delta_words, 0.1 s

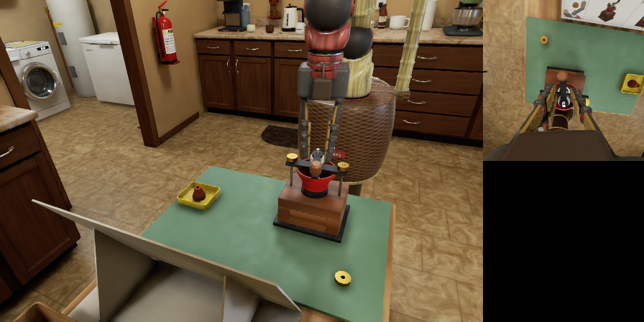R 148 326 589, 0 100 0, -97 0 26, 31. Camera 1399, -3 51 86, 100 5 0

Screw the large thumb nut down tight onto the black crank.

R right 1 up 33 near 2 cw 1 open 12
